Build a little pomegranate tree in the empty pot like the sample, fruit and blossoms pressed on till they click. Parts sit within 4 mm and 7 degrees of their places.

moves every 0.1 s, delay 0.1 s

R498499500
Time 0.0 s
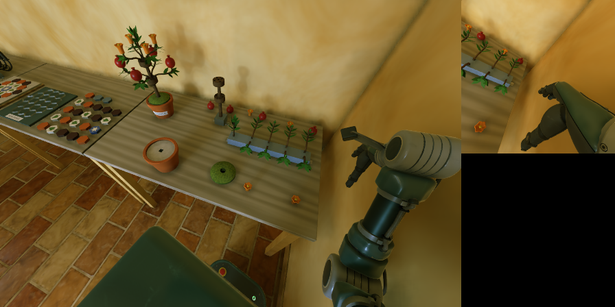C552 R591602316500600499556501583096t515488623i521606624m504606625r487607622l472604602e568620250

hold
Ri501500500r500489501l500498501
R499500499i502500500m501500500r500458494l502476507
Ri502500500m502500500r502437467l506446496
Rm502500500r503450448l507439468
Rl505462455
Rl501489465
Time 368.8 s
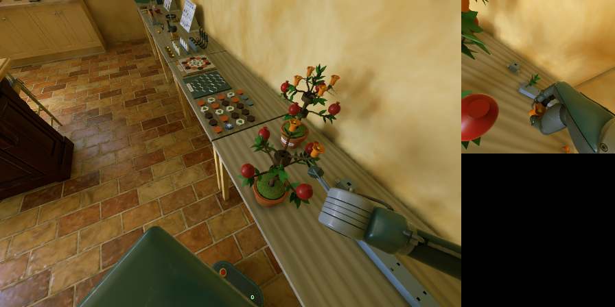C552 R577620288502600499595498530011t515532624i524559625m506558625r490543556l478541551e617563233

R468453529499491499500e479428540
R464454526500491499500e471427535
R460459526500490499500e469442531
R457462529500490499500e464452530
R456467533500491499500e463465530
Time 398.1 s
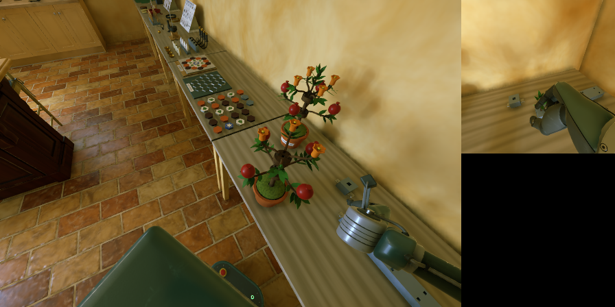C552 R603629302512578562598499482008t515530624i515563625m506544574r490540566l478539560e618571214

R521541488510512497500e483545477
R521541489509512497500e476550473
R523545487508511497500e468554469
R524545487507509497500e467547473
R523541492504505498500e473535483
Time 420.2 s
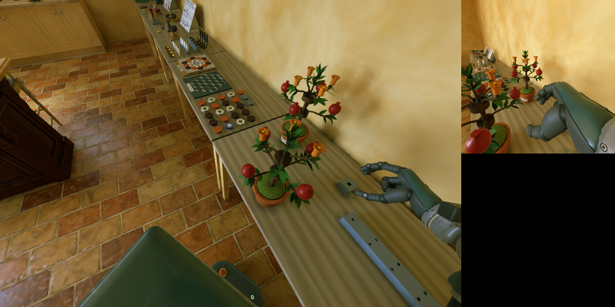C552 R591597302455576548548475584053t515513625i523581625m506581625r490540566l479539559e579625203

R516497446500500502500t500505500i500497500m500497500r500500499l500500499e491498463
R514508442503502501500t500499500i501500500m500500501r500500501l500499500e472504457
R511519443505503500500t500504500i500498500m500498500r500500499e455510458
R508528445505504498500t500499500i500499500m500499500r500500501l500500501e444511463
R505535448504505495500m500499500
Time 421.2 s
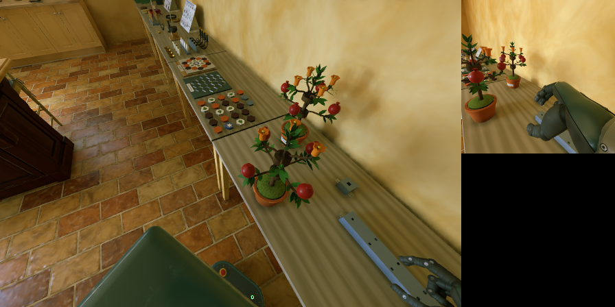C552 R601618253467576556554467577049t515515625i524579625m506579625r490540566l478539560e541627172

R500540460490504491500e471478467
R502539460488504491500e477473464
R503538460488504492500e479478474
R504537461487504492500e485477475
R506536462486504492500e489480479
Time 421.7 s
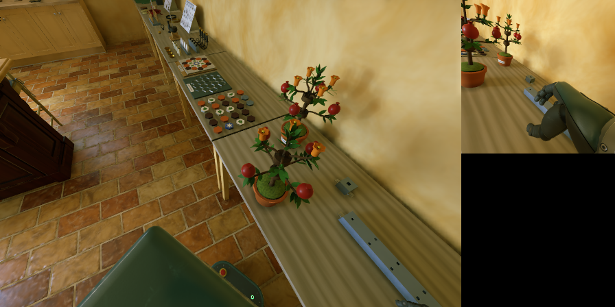C552 R603640230485589542555472579049t515515625i524579625m506579625r490540566l478539560e526617158

R509534462484504493500
R512533462484504494500
R514533463484504495500
R515533464485504496500e503501501
R516533468486503497500e505506505
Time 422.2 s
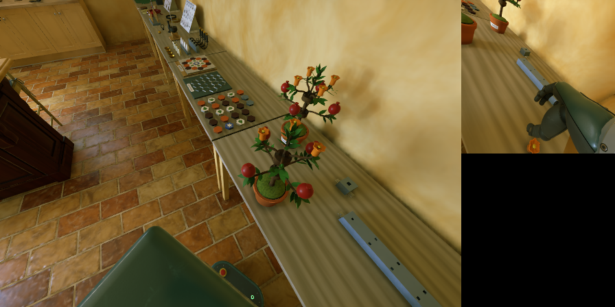C552 R609656211496598520558486580049t515515625i524579625m506579625r490540566l478539560e522610152

R514532473487503498500e507507506
R512531480490502499500
R508528486493502499500
R505525493496501499500
R502518498
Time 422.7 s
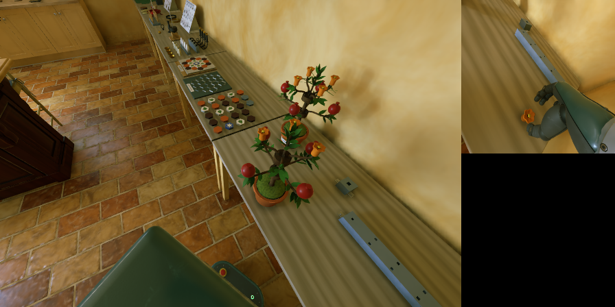C552 R615672197499600502561499579049t515515625i524579625m506579625r490540566l478539560e525613154

R500509500499500500500
hold
hold
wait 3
R501500502
hold
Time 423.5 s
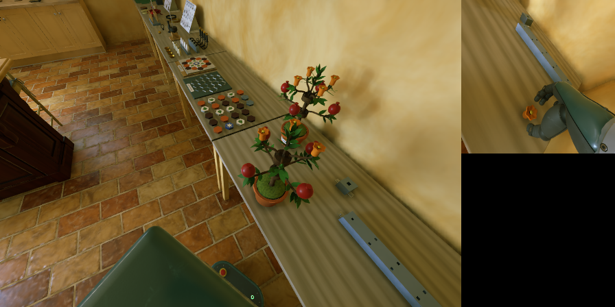C552 R616677196500600500561500579049t515515625i524579625m506579625r490540566l478539560e526614155

hold
hold
R500508503
R501517505
R501521504
R500518502
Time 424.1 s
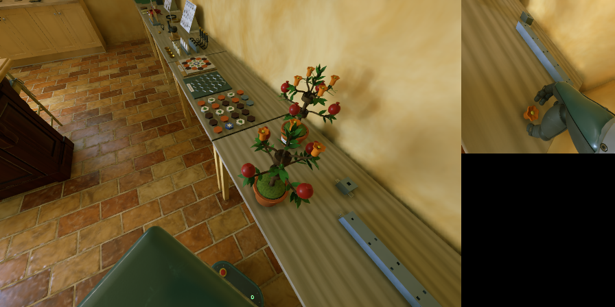C552 R617680197500600500561500579049t515515625i524579625m506579625r490540566l478539560e527615156

R499513501
R499508502
R500504501
hold
R500500501
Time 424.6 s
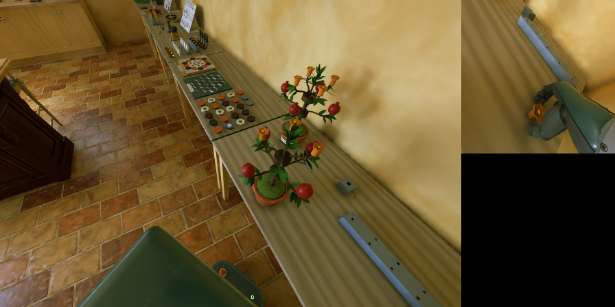C552 R617687197500600500561500579049t515515625i524579625m506579625r490540566l478539560e527617158

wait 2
Rt500505500i500495500m500495500
hold
Rt500505500i500495500m500495500
Rt500504500i500495500m500495500
Rt500504500i500495500m500495500
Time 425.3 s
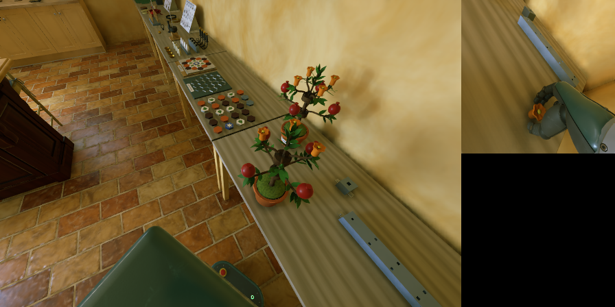C552 R617687197500600500561500579040t515519625i524574625m506574625r490540566l478539560e528617158

Rt500504500i500495500m500495500
Rt500505500i500495500m500495500
Rt500505500i500495500m500495500
Rt500505500i500495500m500494500
Rt500505500i500495500m500494500
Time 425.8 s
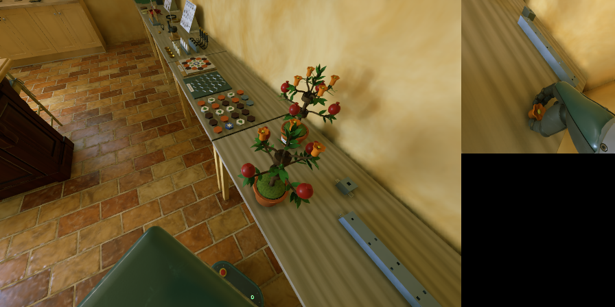C552 R617687197500600500561500579025t515526625i524566625m506566626r490540566l478539560e528617158

Rt500505500i500495500m500494500
Rt500505500i500494500m500494500
Rt500501500i500494500m500499500
Rt500506498i499498499m500497498r500500499l501500499
Rt501513496i499496498m500495497r500500497l501500497
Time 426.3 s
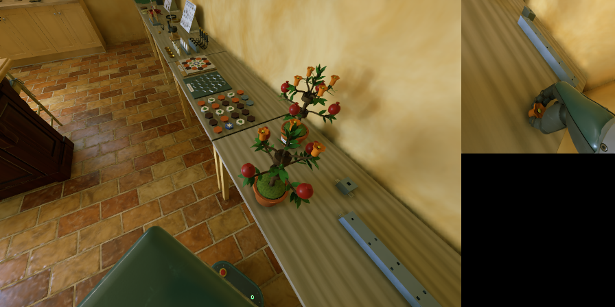C552 R617687197500600500561500579015t515529625i524560626m506559626r490540566l478539560e528617158

Rt501518494i498494497m500493496
R499499501t501513497i499494498m500494498r500500497l501500497
R499498501t501512497i499494498m499494498r500500497l501500497
R499493501r500500497
R500486501t501512496m499493497r500500497l500500498
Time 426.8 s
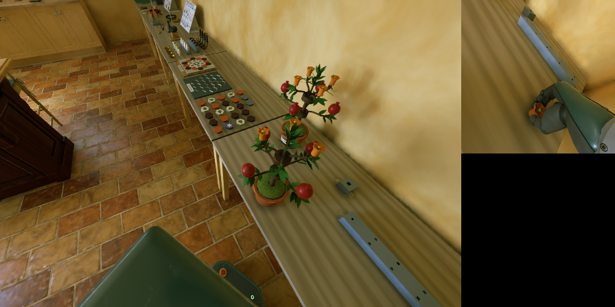C552 R617686197500600500561500579011t515533624i524559625m506559625r490540562l479539556e527617158

R500484501i499493498r500500497l500500498
Rt501512496l500500498
Rt501513496r500501498l500501498
hold
Rr500501498l500501499
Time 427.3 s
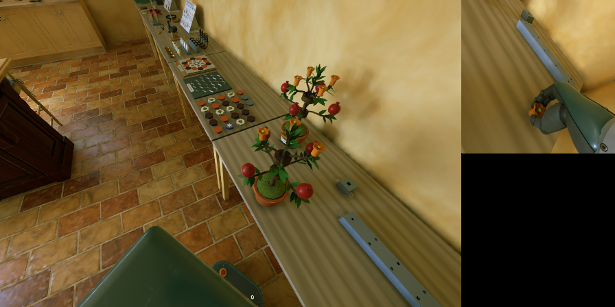C552 R617682197500600500561500579010t516533624i524559625m506558625r490540558l479540552e527616156

R499498502t501514496m500493497r499501499l500501499
R496491505500499499500i498493497
R491484511500498498500r500501499l500501499
R484481520501495497500
R478483529502493497500e490490491
R472486537502491496500t500514495r499502499e489490492
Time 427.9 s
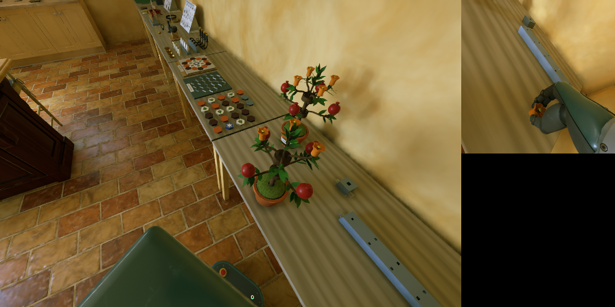C552 R615678200501600500560499580010t516534624i523559625m506557625r490541556l478541551e524615156

R470487543503489496500i499492497e493490491
R468488548503488497500e498492493
R469488549503487498500e502497497
R471488551502486500500t501515495
R475487552501485501500
